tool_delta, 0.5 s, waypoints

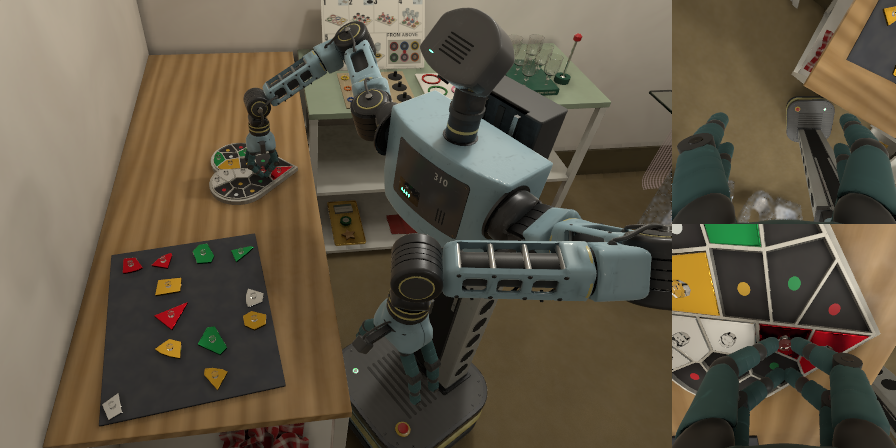R -183 958 1205, 2 100 -7, 97 0 26, 10, tips 19 -12 130, 19 14 130, -19 7 128, -19 -6 128. L 122 710 426, 0 100 0, -59 0 81, 112, tips 19 66 131, 19 -66 131, -19 -66 131, -19 66 131. Base. Camera 995, 3 70 72, 100 -4 0

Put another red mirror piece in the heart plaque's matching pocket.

R496499479500500500532t500483500i500514500m500520502r500480502 L500500500500500500500 B500500500
